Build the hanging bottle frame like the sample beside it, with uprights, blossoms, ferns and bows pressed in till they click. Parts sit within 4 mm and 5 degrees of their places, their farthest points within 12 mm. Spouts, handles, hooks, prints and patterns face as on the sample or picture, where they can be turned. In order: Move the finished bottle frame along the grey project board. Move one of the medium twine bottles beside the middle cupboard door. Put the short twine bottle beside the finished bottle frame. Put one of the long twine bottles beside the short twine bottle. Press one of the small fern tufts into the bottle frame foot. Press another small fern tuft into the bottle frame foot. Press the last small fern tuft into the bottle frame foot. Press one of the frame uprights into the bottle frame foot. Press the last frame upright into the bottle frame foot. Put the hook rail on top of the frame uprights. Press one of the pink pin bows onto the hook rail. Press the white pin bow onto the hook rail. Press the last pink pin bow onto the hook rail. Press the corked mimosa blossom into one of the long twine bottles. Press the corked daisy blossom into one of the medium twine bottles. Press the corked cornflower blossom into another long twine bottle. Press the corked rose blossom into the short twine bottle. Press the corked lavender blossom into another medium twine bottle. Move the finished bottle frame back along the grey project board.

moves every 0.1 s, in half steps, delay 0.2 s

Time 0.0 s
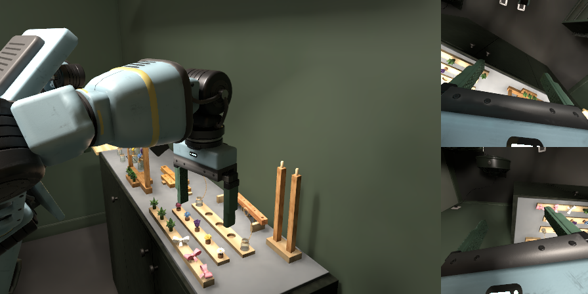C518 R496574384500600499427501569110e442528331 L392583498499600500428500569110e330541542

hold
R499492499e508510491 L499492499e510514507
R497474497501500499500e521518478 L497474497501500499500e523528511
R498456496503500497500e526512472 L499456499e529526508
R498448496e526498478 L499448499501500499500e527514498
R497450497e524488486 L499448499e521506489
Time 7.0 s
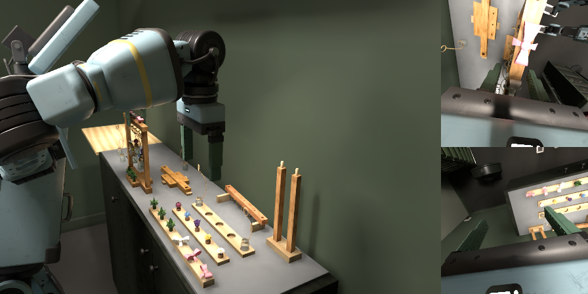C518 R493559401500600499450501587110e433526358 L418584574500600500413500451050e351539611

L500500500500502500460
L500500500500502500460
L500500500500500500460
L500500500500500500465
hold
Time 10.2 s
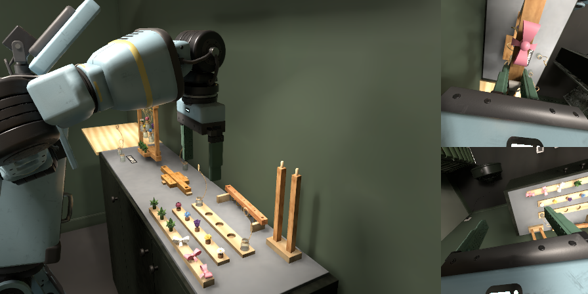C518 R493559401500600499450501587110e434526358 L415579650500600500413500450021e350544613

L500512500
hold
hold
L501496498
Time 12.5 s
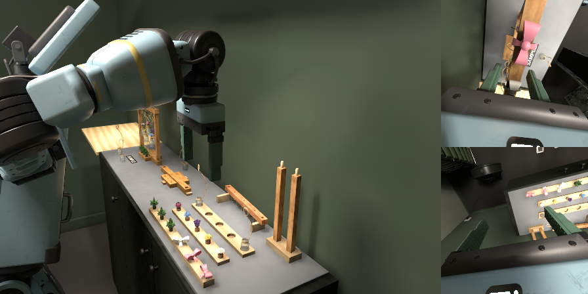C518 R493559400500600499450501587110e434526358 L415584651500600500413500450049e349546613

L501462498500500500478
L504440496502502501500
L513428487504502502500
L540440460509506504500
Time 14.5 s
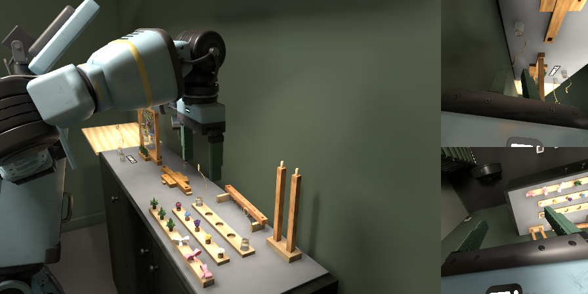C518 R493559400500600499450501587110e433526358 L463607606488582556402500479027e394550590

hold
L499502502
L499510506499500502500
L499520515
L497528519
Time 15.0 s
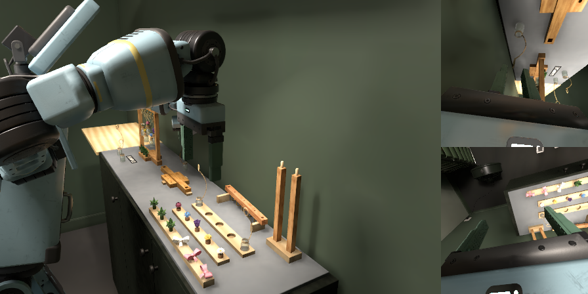C518 R493559400500600499450501587110e433526358 L463608607488582556402500479027e394550590

L497528521
L497524519
L497522514
L498512508
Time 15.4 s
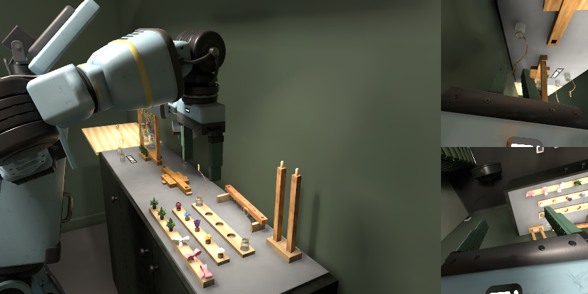C518 R493559401500600499450501587110e434526358 L462614611488582556402500479027e394554591

hold
hold
L500500500500498500472
hold
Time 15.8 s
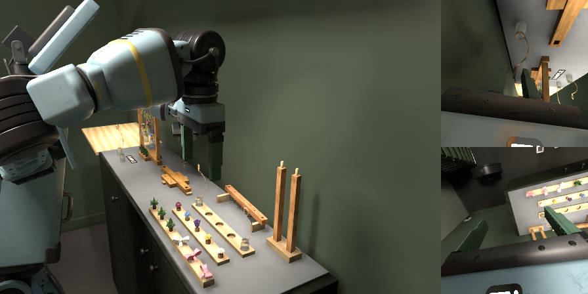C518 R493559401500600499450501587110e433526358 L462616612488582556402500479027e394554591

L501500498500500500500
hold
L500500500
hold
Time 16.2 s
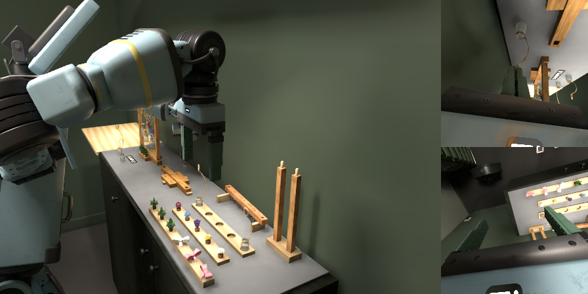C518 R493559401500600499450501587110e434526358 L462616612487582556402500478002e394555591

hold
L500480500
L496460498
L478454491
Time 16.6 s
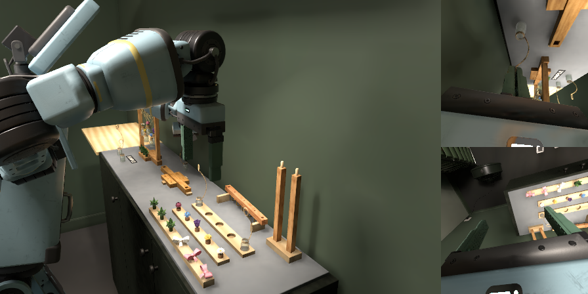C518 R493559401500600499450501587110e434526358 L462614612487582556402500478002e394554591

L453466481
L423474471
L401482462
L388484456e425470543
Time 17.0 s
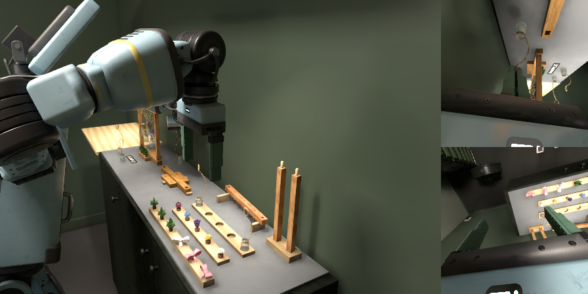C518 R493559400500600499450501587110e434526358 L452606608488582556402500479002e385548597

L385484452e429456532
L383486453499488502500e436456522
L384490454499474502500e449462513
L412492466499458502500e477464497
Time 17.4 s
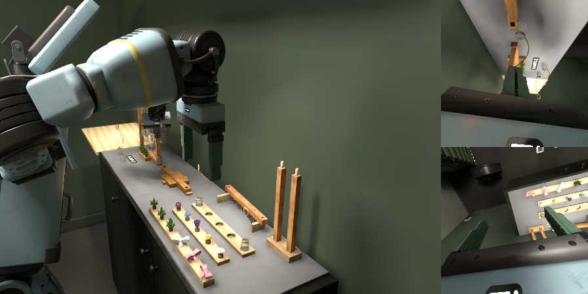C518 R493559400500600499450501587110e434527358 L427603598486582556403500476002e369540605

L444500477499444502500e501472489
L471504486499438502500e515486487
L483506489499438502500
L485504490500440500500
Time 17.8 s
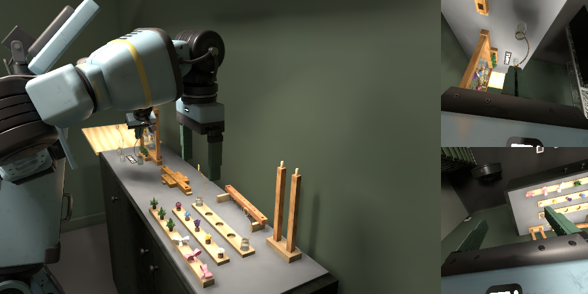C518 R493559400500600499450501587110e434526358 L413602593466582546419500441002e367534604

L485504490500442500500
L487504489500440500500
L490504488500440500500
L490506488500440500500e496506504
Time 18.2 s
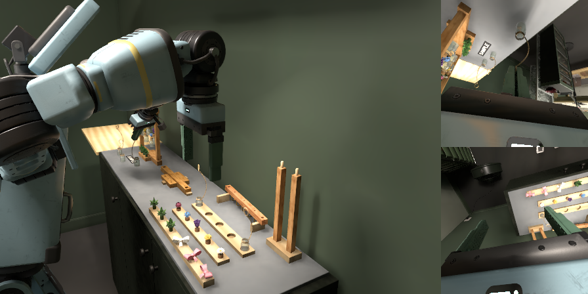C518 R493559401500600499450501587110e433526358 L410603590449582526454500411002e369536604

L490504488500440500500
L490504488500440500500
L490504488498442499500
L492504489500442500500
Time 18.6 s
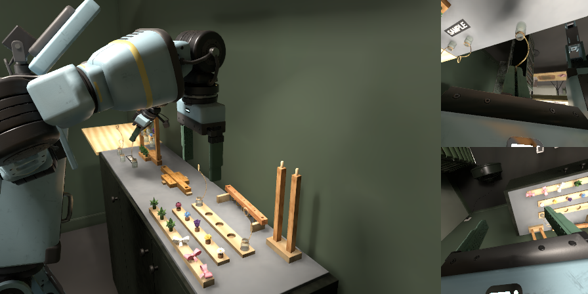C518 R493559400500600499450501587110e434526358 L408604588442582501498500400002e367538606

L495504488500440500500
L495504488500440500500
L496504489500440500500
L496504489500440500500
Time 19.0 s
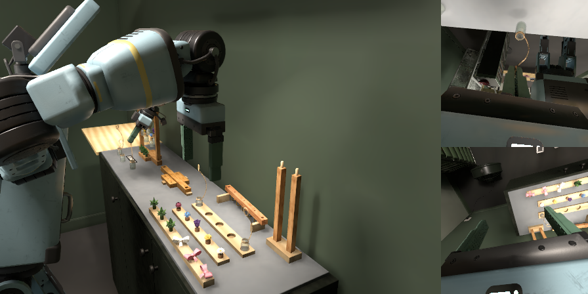C518 R493559401500600499450501587110e434526358 L406605585448582476542500409002e360541609

L498504490498440499500
L497504492498440499500
L499504493500440500500
L499504493500440500500
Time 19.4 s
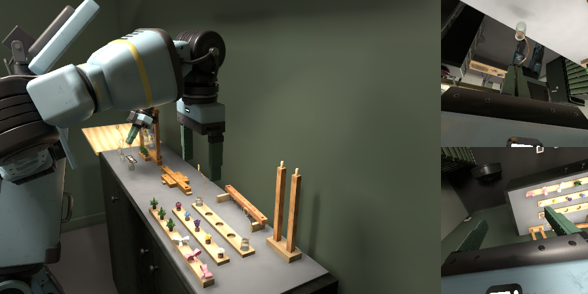C518 R493559401500600499450501587110e434526358 L406606583465582455578499438002e350543613

L499506493500440500500
L500504496500440500500e436524508
L502504496500440500500
L501504498500440500500
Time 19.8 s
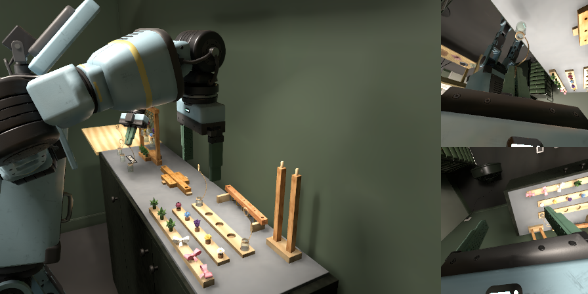C518 R493559400500600499450501587110e433526358 L406607581488582444598500479002e336547615

L501504498499440502500
L499504497499440502500
L498506499500440500500
L499504502500440500500
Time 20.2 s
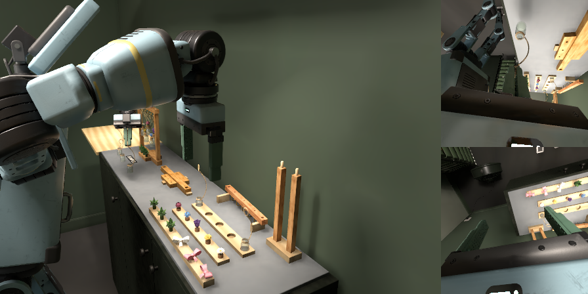C518 R493559401500600499450501587110e433526358 L406608581514582444597500525002e322552615

L501504503500440500500
L501504503500442500500
L498506504500444500500
L496506503500450500500
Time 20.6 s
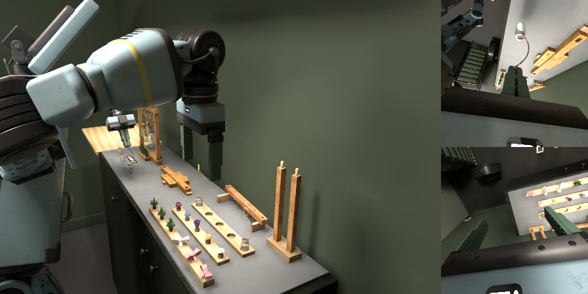C518 R493559401500600499450501587110e433526358 L406609581537582456576500564002e309558612

L498508504500460500500
L499518502500476500500
L500526500499490502500
L500520500
